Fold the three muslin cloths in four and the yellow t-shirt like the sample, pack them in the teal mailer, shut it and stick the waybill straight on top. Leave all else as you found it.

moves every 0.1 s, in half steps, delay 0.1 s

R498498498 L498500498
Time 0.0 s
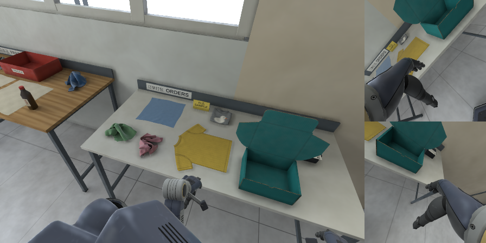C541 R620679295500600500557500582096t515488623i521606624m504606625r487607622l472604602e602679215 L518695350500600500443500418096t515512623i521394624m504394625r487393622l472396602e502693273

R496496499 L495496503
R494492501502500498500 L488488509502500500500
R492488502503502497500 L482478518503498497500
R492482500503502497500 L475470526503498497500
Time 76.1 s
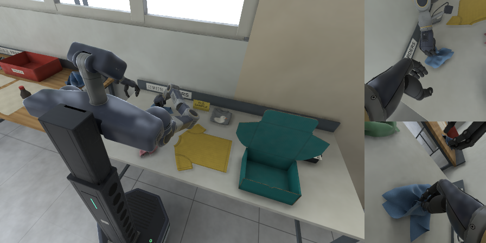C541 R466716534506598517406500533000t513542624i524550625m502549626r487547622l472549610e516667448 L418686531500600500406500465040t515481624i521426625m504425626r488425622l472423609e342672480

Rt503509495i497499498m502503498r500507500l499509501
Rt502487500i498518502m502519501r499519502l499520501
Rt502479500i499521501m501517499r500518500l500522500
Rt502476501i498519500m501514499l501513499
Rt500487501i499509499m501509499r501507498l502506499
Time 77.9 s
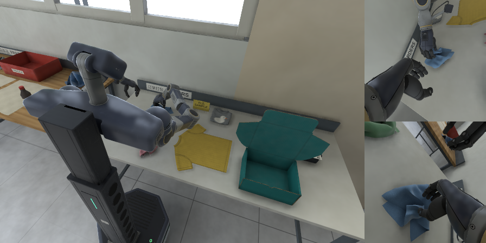C541 R466714533506599516406500534035t515522624i521571625m504572625r487572622l472574609e517666448 L418686531500600500406500465040t515481624i521426625m504425626r488425622l472423609e342672480

R510456490498508500500
R511454485497508503500
R514454481497510503500
R516460478497516503500
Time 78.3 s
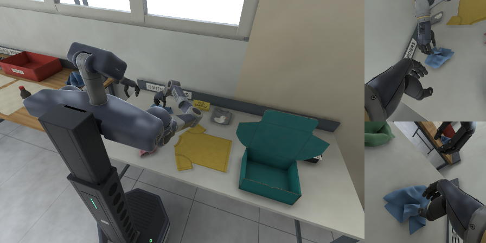C541 R468705531506599513408500540035t515522624i521571625m504572625r487572622l472574609e522663446 L418686531500600500406500465040t515481624i521426625m504425626r488425622l472423609e342672480

R518470478497522503500
R521474475495526503500
R523474473495526503500
R524476470497526503500e533492472
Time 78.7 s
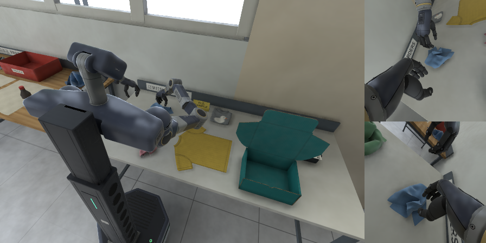C541 R472698525505599509418499557035t515522624i521571625m504572625r487572622l472574609e528662441 L418686531500600500406500465040t515481624i521426625m504425626r488425622l472423609e342672480

R526478468497526505500e532492470
R529478465497526505500
R531482463495524503500
R534484460495524503500
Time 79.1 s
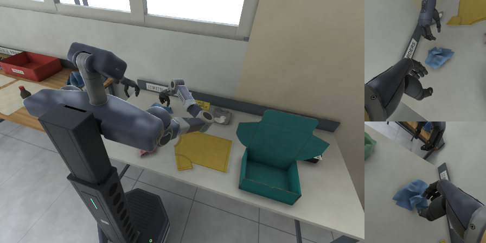C541 R478694519504600506429498570035t515522624i521571625m504572625r487572622l472574609e534661435 L418686531500600500406500465040t515481624i521426625m504425626r488425622l472423609e342672480

R536486459497526503500 L500498498
R540488457497526503500
R539490455497526503500e527500455
R538492457497522505500e525500456
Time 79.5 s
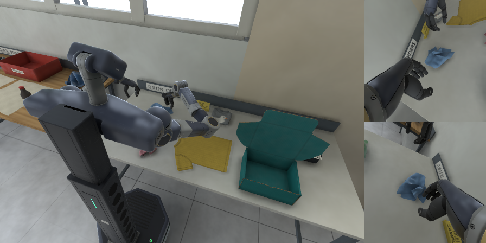C541 R487692509502600503446499584035t515522624i521571625m504572625r487572622l472574609e541662423 L418686531500600500406500465040t515481624i521426625m504425626r488425622l472423609e342672480

R533494462497518503500
R526498470497514503500
R518498478498510500500
R510498488498506500500
